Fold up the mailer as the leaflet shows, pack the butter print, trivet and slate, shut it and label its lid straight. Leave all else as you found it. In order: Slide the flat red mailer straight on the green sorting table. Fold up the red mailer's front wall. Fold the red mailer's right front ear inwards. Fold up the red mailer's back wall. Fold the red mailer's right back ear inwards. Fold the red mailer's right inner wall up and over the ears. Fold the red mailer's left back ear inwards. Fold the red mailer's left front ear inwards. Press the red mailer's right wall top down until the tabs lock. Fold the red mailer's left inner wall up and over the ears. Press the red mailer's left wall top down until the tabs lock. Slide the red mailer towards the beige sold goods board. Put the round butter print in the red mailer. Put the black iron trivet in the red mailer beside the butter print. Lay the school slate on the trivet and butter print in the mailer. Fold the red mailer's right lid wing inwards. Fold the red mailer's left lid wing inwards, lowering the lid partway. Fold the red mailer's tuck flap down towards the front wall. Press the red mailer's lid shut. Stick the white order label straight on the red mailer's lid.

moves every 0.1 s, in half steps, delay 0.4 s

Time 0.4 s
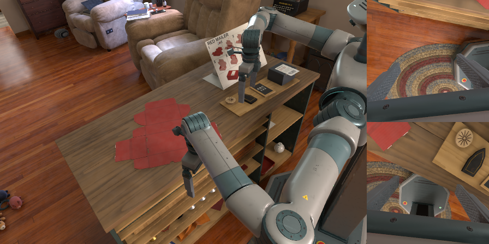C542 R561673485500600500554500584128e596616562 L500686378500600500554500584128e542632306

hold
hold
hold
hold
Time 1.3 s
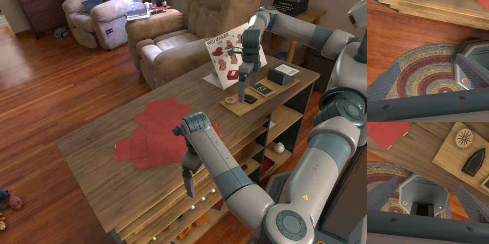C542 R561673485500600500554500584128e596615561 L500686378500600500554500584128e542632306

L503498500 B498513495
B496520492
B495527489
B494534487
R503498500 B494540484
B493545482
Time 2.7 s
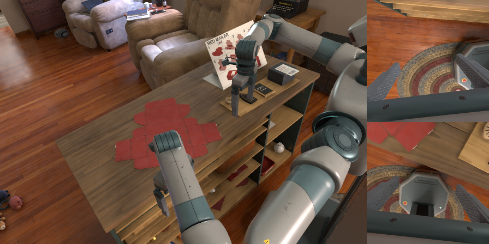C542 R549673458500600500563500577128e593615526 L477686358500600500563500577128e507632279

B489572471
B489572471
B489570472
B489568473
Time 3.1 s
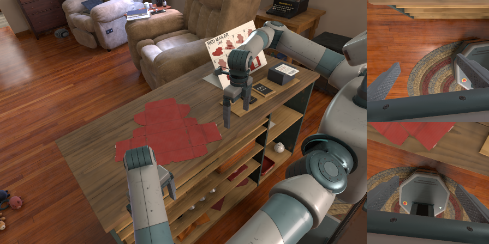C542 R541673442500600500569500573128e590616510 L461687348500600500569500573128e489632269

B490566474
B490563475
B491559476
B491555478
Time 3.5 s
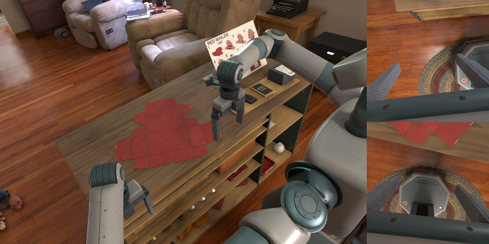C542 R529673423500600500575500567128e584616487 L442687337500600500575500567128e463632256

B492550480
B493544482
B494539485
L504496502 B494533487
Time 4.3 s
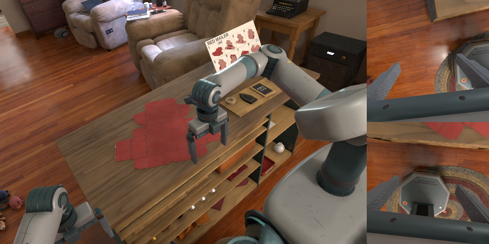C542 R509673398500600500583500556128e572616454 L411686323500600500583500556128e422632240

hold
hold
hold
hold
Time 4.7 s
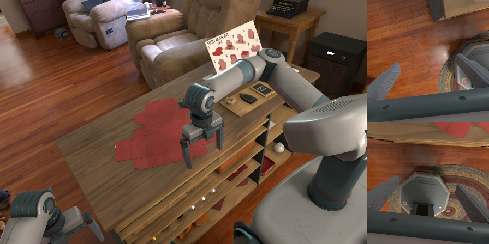C542 R504673393500600500584500554128e569616448 L405686321500600500584500554128e413632238

R501498498500500500460 L501498498500500500460
R503498499500500500460 L503498499500500500460
R504498500500500500460 L504496500500500500460
R504498500500500500460 L504496500500500500460
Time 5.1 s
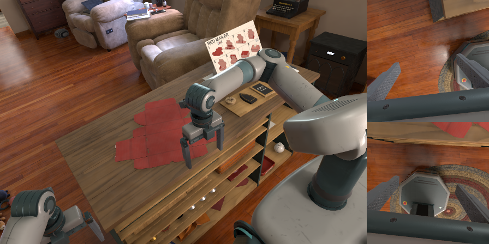C542 R505673393500600500584500554128e569615448 L405686321500600500584500554128e414632237

R503498499500500500460 L503498499500500500460
R503498499500500500460 L503498499500500500460
R503498499500500500463 L502498501500500500463
hold
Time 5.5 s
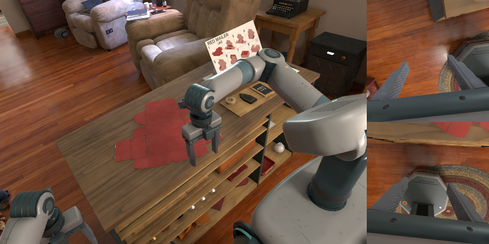C542 R505673393500600500584500554062e568615448 L405686321500600500584500554062e414632237

hold
hold
hold
hold
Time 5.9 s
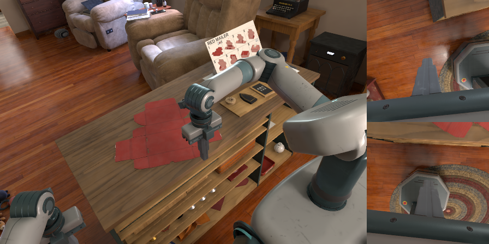C542 R505673393501600500584500554000e568615448 L405686321501600500584500554000e413632238

R504498500 L503496497
L505494498
hold
R504498500
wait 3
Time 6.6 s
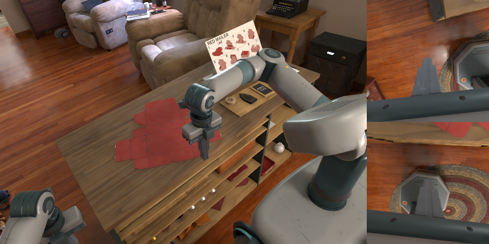C542 R505673393501600500584500554000e569615448 L405686321501600500584500554000e414632238

L500496504501500503500
L493494515
L486492526503502503500
R503498499 L475488541504502506500
L467484558506504507500
L460480574505506509500
L455478589507506510500
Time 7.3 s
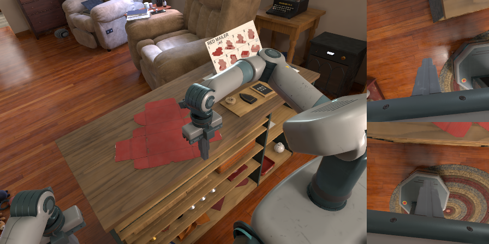C542 R505673393501600500584500554000e569615448 L405686322500600500584500554000e413631239

L452478606508508510500
L452478621510508511500
L453478637512510512500e473478608
L456480649514512513500e475486618
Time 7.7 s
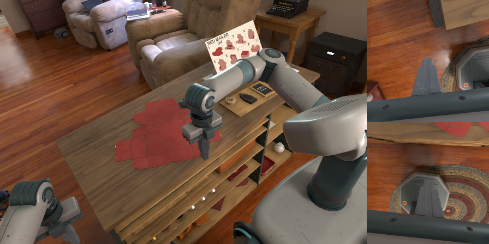C542 R505673393501600500584500554000e569615448 L399684332496600503585502552000e409627248

L461482663516514514500
L469486675517514512500
L478490683518514513500
L489494688519516511500e496508643
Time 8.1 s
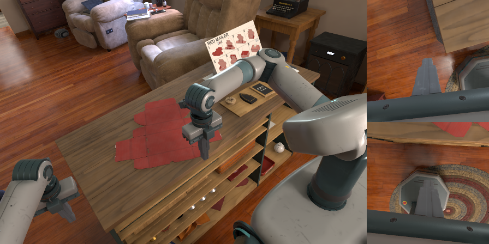C542 R505673393501600500584500554000e569615448 L392681348492599507587504549000e406624259

L500500693519516511500e504518647
L511506694518516508500e512522648
L523514691519516506500e519528647
L534520687518516504500e527534644
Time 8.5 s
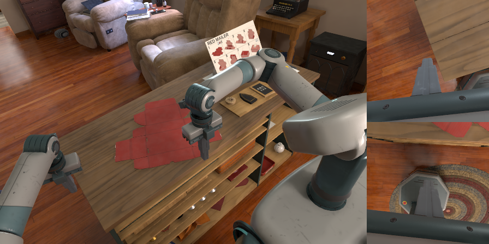C542 R505673393501600500584500554000e569615448 L386679375487598516590505543000e403622280

L543526677518516504500e533538636
L549530667516514503500e539544632
L555534655516512503500e543546623
L559536641514512502500e545548613
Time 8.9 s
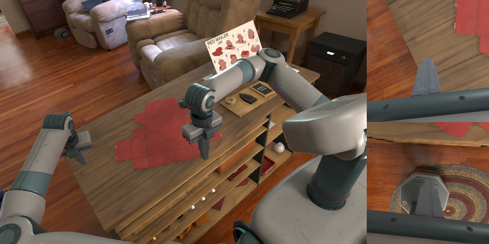C542 R505673393501600500584500554000e569615448 L386680406485595526594505535000e404624304

L559538626513510499500
L560536611512510499500
L556534594512508499500
L550532578509508500500
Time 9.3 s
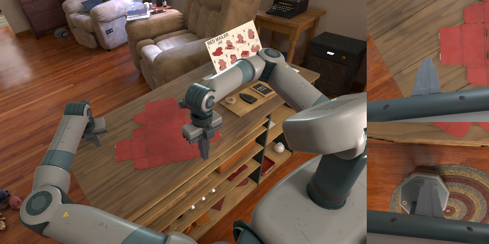C542 R505673393501600500584500554000e568615448 L393685434487593535596503528000e410630325

L544526562507506499500
L535520549
L526512534504502500500
L516508518
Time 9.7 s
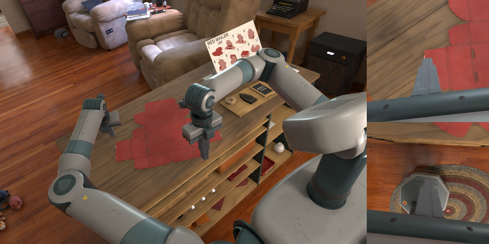C542 R505673393501600500584500554000e568615448 L403692455490590542598501522000e418637342

L508502506
hold
hold
hold
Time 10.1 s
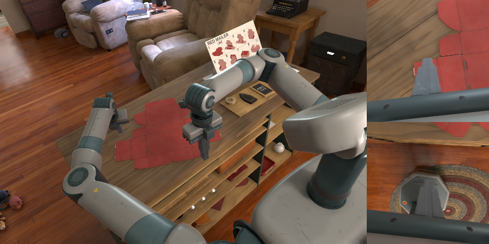C542 R505673393501600500584500554000e568615448 L408695463491589545598500519000e422640348

L503498499
R500500500499500502500
R496500500498498504500
R486502502499498508500
R479502503497496512500
R469504506495494515500e514514508
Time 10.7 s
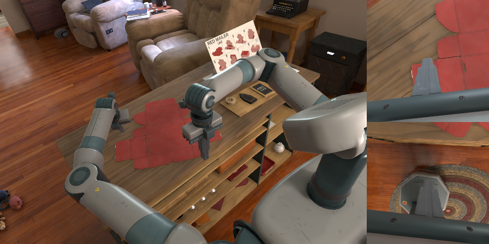C542 R505673393500600500584500554000e568615448 L409696463491589545598500519000e422640348

R463506509494492519500e519518511
R452506513494490524500e521520512
R446504517495488526500e521522512
R439502523495486531500e525528513
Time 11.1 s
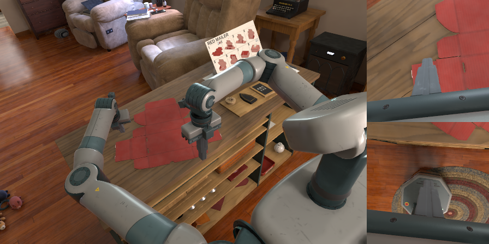C542 R502673394495600498583505556000e569617449 L409696463491589545598500519000e422640348

R432500529495484535500e529526513
R425498534498484539500e534534518
R421494543500482544500e536536517 Le506510507
R418490551505480546500e536540517
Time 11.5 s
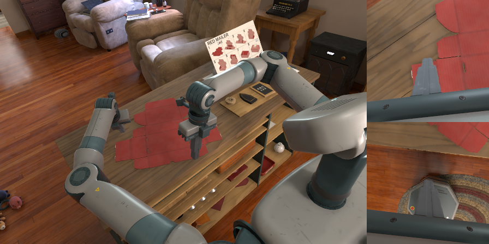C542 R493674397482598494577518561000e573619450 L409696463491589545598500519000e422640348

R416484559508480550500e543542517
R417480568514478552500e545542516
R419472577518478557500e548546515
R424468586526476558500e552548515
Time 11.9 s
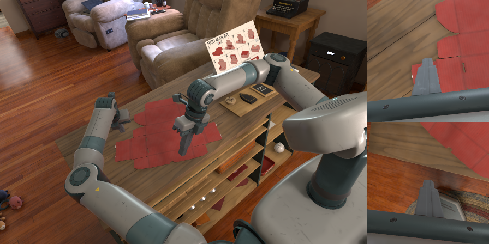C542 R482674402465593490567533567000e576623452 L409696463491589545598500519000e422640348

R430460596532476561500e557548515
R439458602541476560500e559550511 Le506506507
R451452607547476561500e561554510
R464450609556476561500e562550508
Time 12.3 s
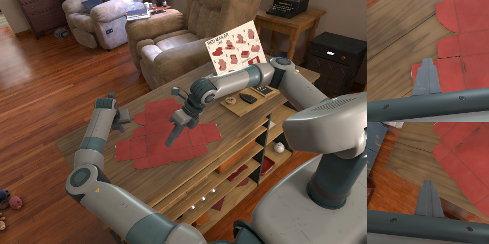C542 R468671413441580491547544577000e583629455 L409696463491589545598500519000e422641348

R478448611563476559500
R492448609570478558500
R508450603578478555500
R522450591587480555500
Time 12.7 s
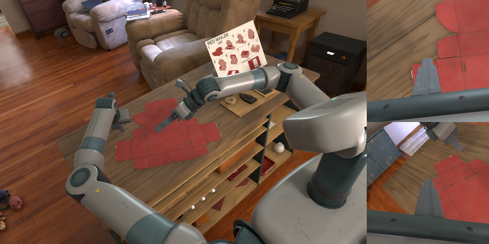C542 R457664432416555497519534592000e595638457 L409696463491589545598500519000e422641348

R532450574597478553500
R535444544607476551500
R529440509617474547500
R519436467621472544500
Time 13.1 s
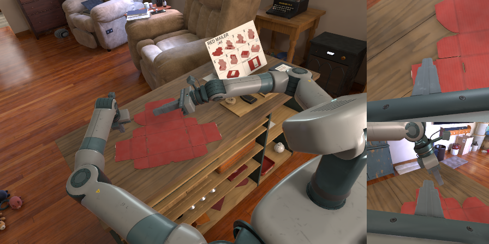C542 R457656449404526502501496600000e606645458 L409696463491589545598500519000e422642348

R513438433622470542500
R508446409621468539500
R509462394621466537500
R510480386620464535500e473494501
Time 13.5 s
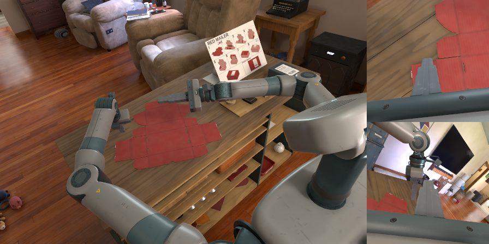C542 R461648454400503497496445583000e613649457 L409696463491589545598500519000e422642348

R515502384620462535500
R523524387619460532500
R528546394619458532500
R532564405618458530500e473490501
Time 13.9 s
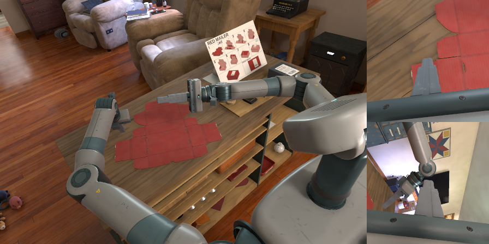C542 R463640438404490473505402521000e613649457 L409696463491589545598500519000e422642348

R535582417616456526500e476496500
R539598434615454523500
R541608453612452520500
R543616473608452518500e476492500
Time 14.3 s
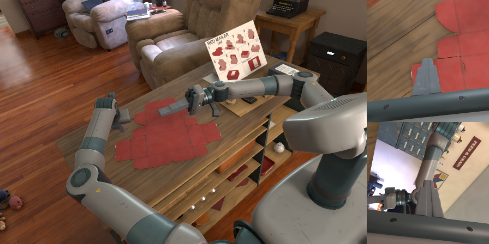C542 R467645421415500448525412459000e609648457 L409696463491589545598500519000e422642348

R545620494605452515500e476494500
R545622516602452511500e474498499
R545618536600452506500e476490500
R544612553598452503500e474492499
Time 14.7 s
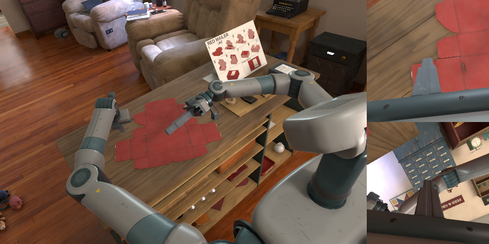C542 R473662412428527436549455425000e606646458 L409696463491589545598500519000e422641348

R544604568593452498500e474490499
R544594582589454497500e478492499
R544582592585456492500e478490499
R542570600582458489500e478490499
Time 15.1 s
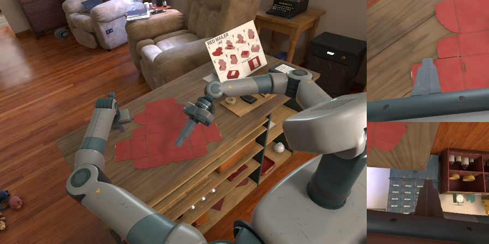C542 R479679415441555441568496427000e605645458 L409696463491589545598500519000e422642348

R542556607576462486500e478490499
R538544610573464485500e478488499
R538530610567468482500e483492499
R536520609564470481500e481496498
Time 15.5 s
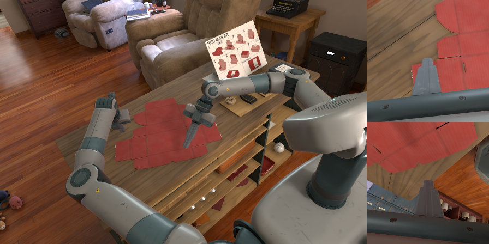C542 R486695428455580461584525453000e602644458 L409696463491589545598500519000e422642348

R536508604560474479500e481496498
R533500601556476479500e481494498
R532492594551480479500e481496498
R531488587547482479500e487496499
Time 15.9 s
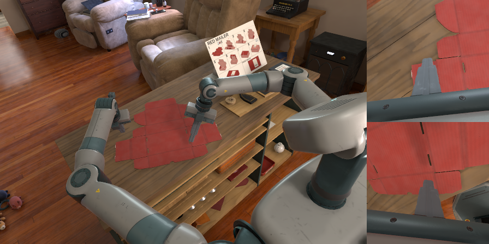C542 R493702448468595492594530486000e599642457 L409696463491589545598500519000e422642348

R528482579541484481500e487494499
R525480571539486482500e487494499
R524478564534490483500e487494499
R521478556529492485500e487496499
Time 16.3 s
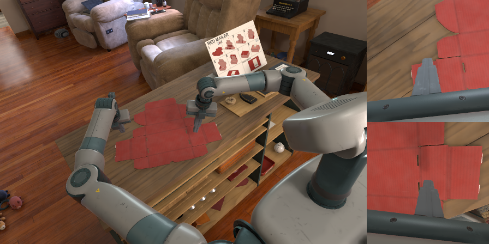C542 R498702464479596517598520506000e597641457 L409696463491589545598500519000e422641348

R519478546525494487500e487498499
R516480538520494489500e492504499
R513482530518496490500e492502499
R512486523512496492500e492504499
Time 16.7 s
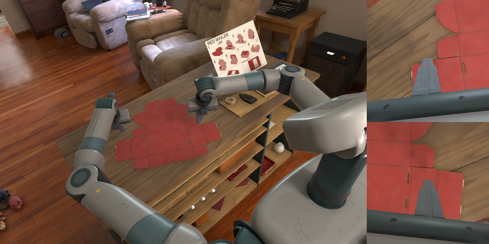C542 R502699475486593534598509515000e596640457 L409696463491589545598500519000e422642348

R509490515509498495500
hold
hold
hold
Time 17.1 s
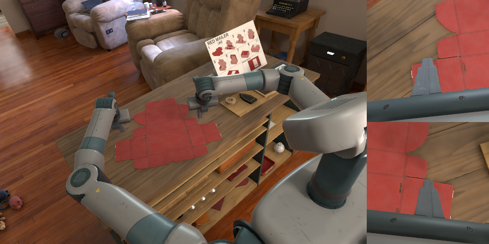C542 R504697481490590543598502519000e595640457 L409696463491589545598500519000e422641348

hold
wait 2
R499498497
hold
hold
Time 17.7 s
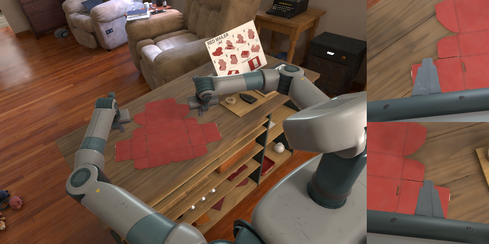C542 R504696482491589545598500519000e595640457 L409696463491589545598500519000e422641348

hold
R501504503503500499500 L501504503502500501500
R502534521511500500500 L503534521510502502500
R503570541521502503500 L507568543518502504500
R505588548523502504500 L508590550523502504500
R503588541520500505500 L508588545520502505500e519562515
R503570523514500504500 L505572527514500504500
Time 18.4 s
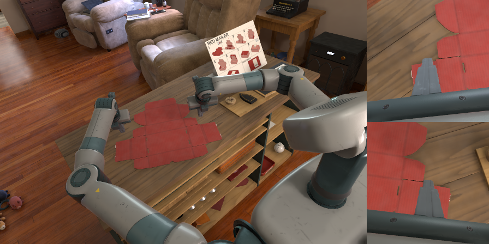C542 R504696482491589545598500519000e595640457 L409696463491589545598500519000e422641348

R501554507 L504552511
R501532498 L503532499
R502516496
hold
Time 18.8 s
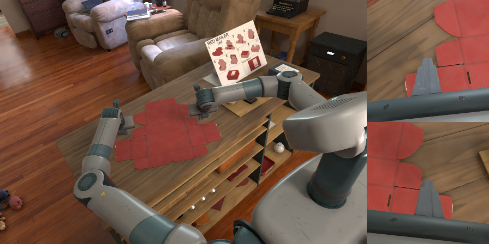C542 R504708489490584554598499518000e596647457 L410708471490584554598500518000e424650349

hold
R494508484495494498500 L509508471496496498500
R487502470493488497500 L515502443495490498500
R478502457488478497500 L515502404491482496500
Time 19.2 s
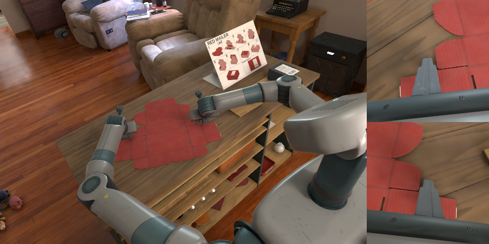C542 R504714490489581558598500518000e596651456 L410714472489581557598501519000e425654349

R467502446486468496500 L512502376489474495500e447492414
R461502445485460495500 L506504360486470496500
R458502448485458495500 L508504356486468496500
R456502452485458495500 L512506356485466493500
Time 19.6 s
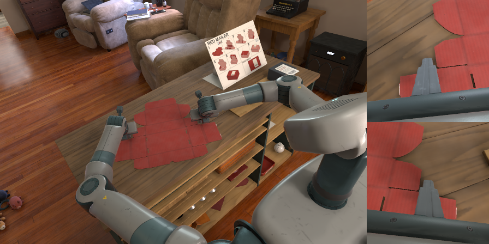C542 R504714490489581557598499520000e596650456 L411714470488581557598500520000e423654346

R456502452485458495500 L515508355485466493500
R455502449485458493500 L518508354486464492500e470494425
R455502449487462494500 L522504359486466492500e474494427
R464502459491472496500 L524504370488468492500e479492435
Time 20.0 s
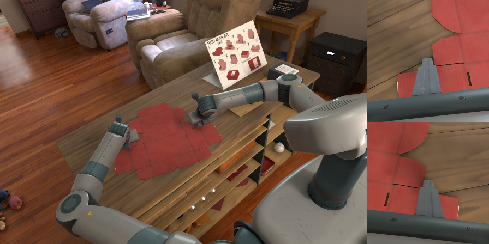C542 R498714481480586547591499541000e596649456 L412713447480585549593500537000e412653328

L524504388490474493500
L518504422492482494500
hold
hold
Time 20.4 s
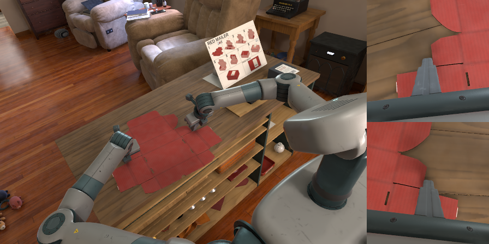C542 R492714474475590536581499559000e593647456 L414714425474588539584500555000e408651315

hold
hold
hold
R494460493494504504500 L498462504497494497500
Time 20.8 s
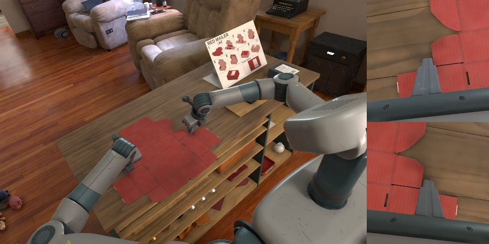C542 R490714472474590534578499563000e592647456 L417714414473590535578500562000e406651311

R491424485488510508500 L501428513497488492500
R495416458475522517500 L515422520498474481500
R508442425460532526510 L537448515496458470500
R515472399450540532500 L554480511495446463500e514496550
R516488388447544535509 L560494512496442461500
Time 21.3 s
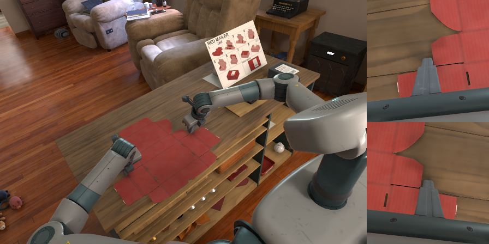C542 R489714472473591533578500563000e592647456 L417714413474591533578500563000e406651311

R516490387445544534500 L561500510495440458500
R515490384445544534506 L563500511495440458500
R515490384445544534500 L561500510495440458500
R515490384445544534507 L562500513495440458500
